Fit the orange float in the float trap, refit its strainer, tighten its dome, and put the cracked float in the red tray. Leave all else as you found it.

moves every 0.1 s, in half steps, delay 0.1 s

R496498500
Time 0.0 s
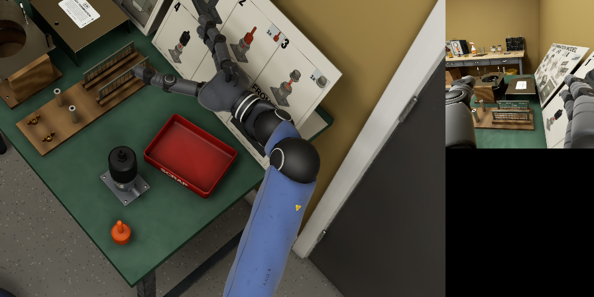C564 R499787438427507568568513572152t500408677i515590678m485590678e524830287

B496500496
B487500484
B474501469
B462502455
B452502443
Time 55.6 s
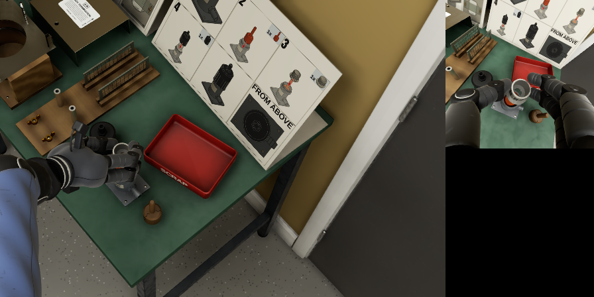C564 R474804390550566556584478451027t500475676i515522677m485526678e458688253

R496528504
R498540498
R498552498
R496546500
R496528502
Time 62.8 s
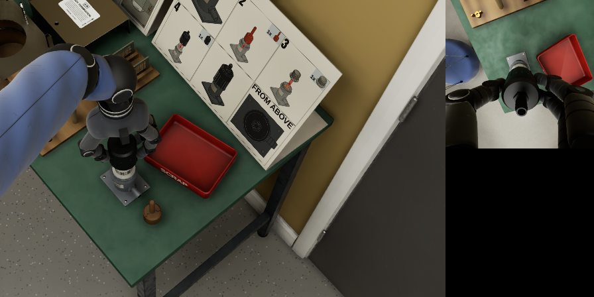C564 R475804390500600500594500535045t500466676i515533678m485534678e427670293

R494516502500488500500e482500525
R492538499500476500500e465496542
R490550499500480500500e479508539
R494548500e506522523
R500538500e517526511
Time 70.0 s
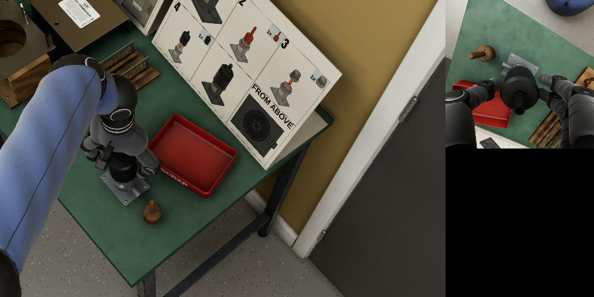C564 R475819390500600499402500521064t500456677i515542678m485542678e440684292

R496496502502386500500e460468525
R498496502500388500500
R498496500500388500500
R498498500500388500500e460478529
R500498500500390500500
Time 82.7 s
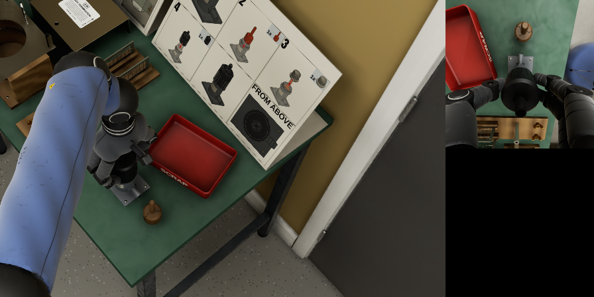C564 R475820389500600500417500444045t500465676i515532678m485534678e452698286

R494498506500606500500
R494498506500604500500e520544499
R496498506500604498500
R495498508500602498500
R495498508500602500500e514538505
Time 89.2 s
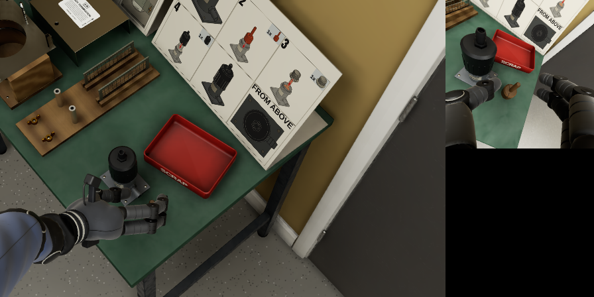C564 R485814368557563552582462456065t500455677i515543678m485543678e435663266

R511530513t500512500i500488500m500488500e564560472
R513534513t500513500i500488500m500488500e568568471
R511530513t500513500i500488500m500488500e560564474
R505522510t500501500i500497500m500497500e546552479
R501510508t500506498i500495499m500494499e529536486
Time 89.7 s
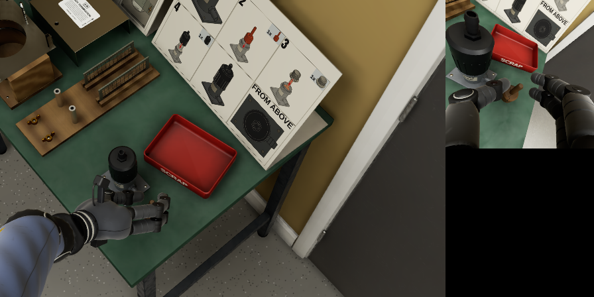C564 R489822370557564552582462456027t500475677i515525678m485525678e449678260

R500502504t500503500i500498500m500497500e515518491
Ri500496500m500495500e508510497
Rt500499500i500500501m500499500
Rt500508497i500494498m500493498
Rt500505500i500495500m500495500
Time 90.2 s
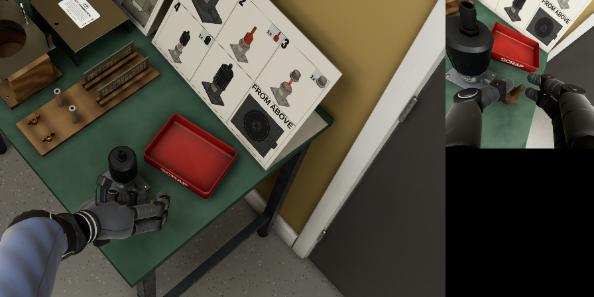C564 R489823371557563552582462456022t500477676i515523678m485521678e451679259

Rt500503501
Rt500502502i500497501m500497501
Rt500504500i500496500m500495500
Rt500505500i500495500m500495500
Rt500505500i500495500m500495500
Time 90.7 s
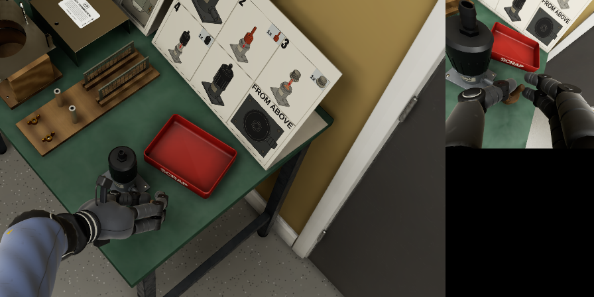C564 R489823371557563552582462456008t500485677i515516678m485514678e451679259

Rt500499500i500496500m500500499
Rt500499499i500495500m500500499
Ri500495500
Rt500501500i500499500
Rt500504499i500500499m500497499
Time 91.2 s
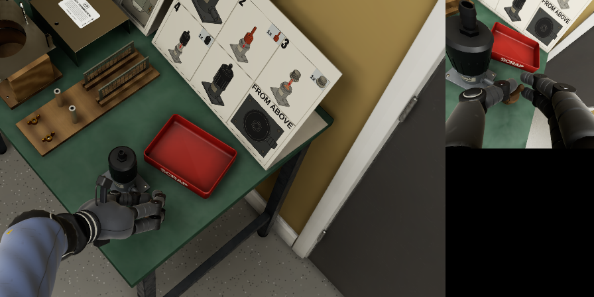C564 R489823371557563552582462456004t500484676i515509678m485514678e451679259

Rt500506498i500499498m500496498
R498486502i500499499e507504486
R498466502i500499500m500495499e513506463
R502444506m500495499e520512441
R511428515t500503499e525520436
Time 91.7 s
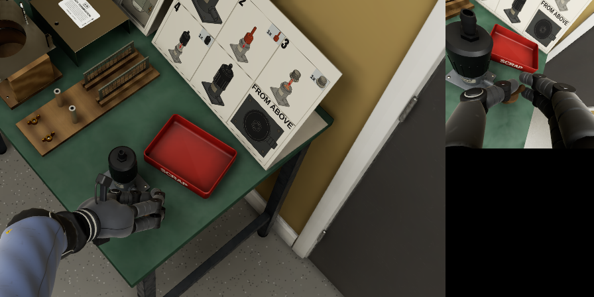C564 R489819371557563552582462456001t500487676i515508677m485514678e453680252

R528434534498498498500e534538450
R546462557496498496500e530544496
R557488572496500496500
R561496579496500496500
R559498576496498494500
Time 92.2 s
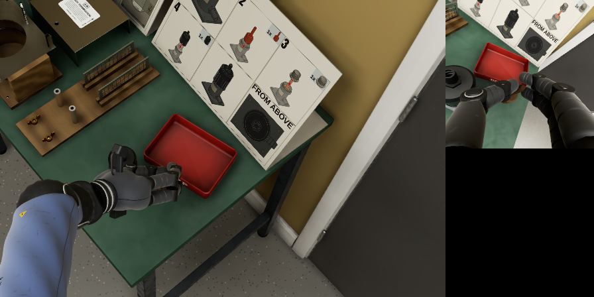C564 R498809382558563551581460458001t500487676i515508677m485513678e457687251

R557498572496498494500
R550506560
R535520543498498496500
R518526523
R503514510500500498500
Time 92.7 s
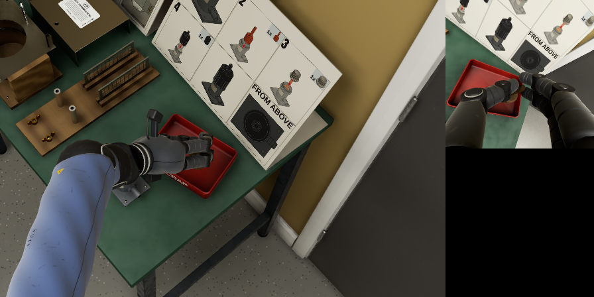C564 R513812399559563550581456461001t500487676i515508677m485513678e459695266

hold
hold
hold
R498530502500500498500
R498558504498500498500e510538525
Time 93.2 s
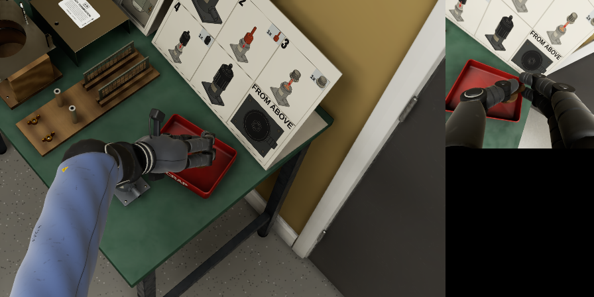C564 R513813400560563550580456460001t500487676i515508677m485513678e459697267

R498556504e508534525
R496526504
R494508500
hold
R498500500m500494498
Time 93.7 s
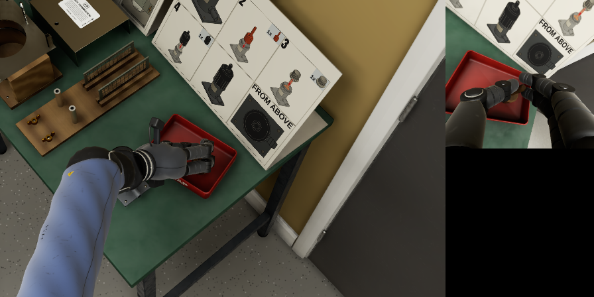C564 R513823400560563549580455460001t500487676i515508677m485514678e460701270

hold
Rt500502500m500495498
Rt500501500m500498500
R496498500t500499500i500501500m500501500
Rt500497500i500503500m500502500
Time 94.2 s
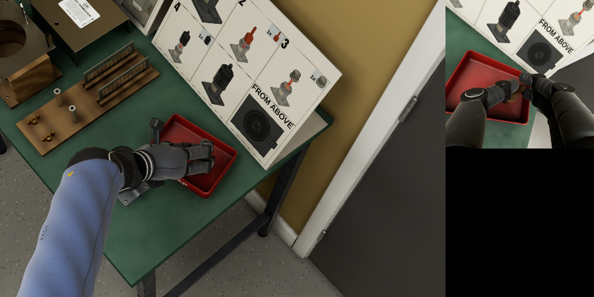C564 R513823400560563549580455460002t500487676i515508677m485514679e460701270

Rt500496500i500504500m500503500
R496494502t500495500i500505500m500504500
R496488504t500488500i500514501m500511500
R496472504t500485500i500518501m500514499
R492456501i500515501
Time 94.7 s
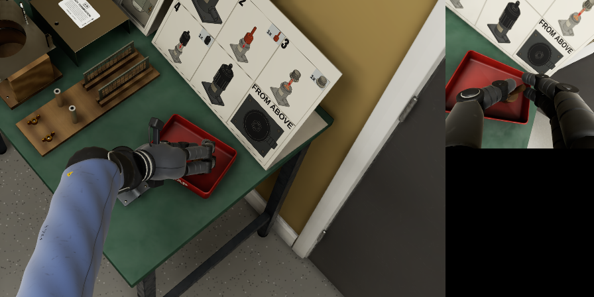C564 R513822400560563549580455460021t500477676i515518677m485522679e459699269

R477432486i500509500
R460412471i500504500m500502500
R458398467
R468396474
R477416482
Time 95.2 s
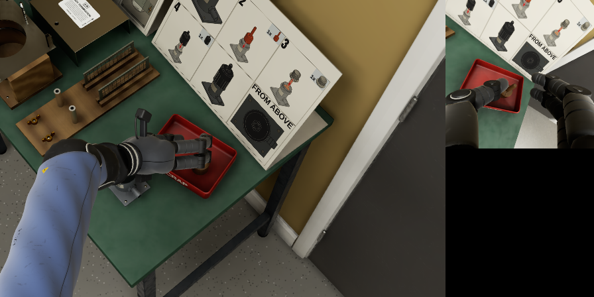C564 R506801394560562550580454460040t500468676i515530678m485531678e454684259

R485438489e479464480
R492468493
hold
hold
hold
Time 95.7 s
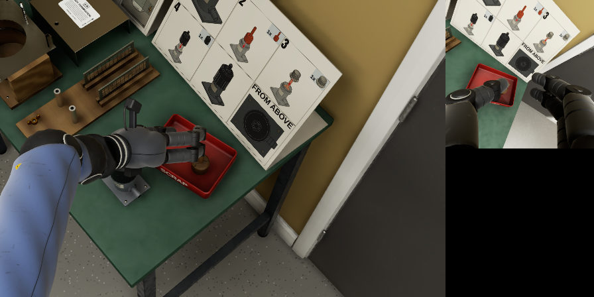C564 R504791392560563549580455461040t500468676i515530678m485531678e451678256

R496496502
hold
hold
hold
hold
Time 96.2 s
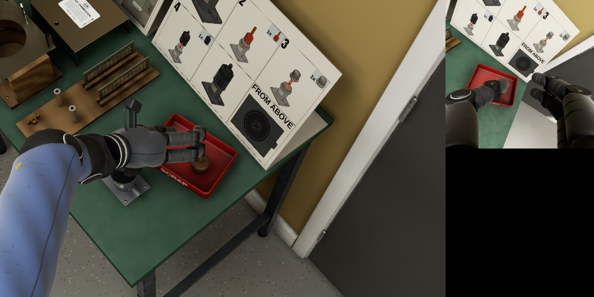C564 R504790392560563549580455461040t500468676i515530678m485531678e451678256

hold
hold
hold
hold
hold
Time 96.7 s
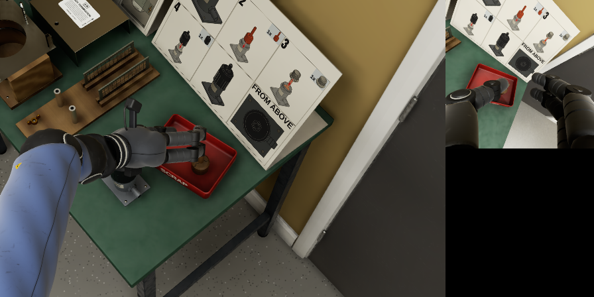C564 R504790392560563549580455461040t500468676i515530678m485531678e451678256

done
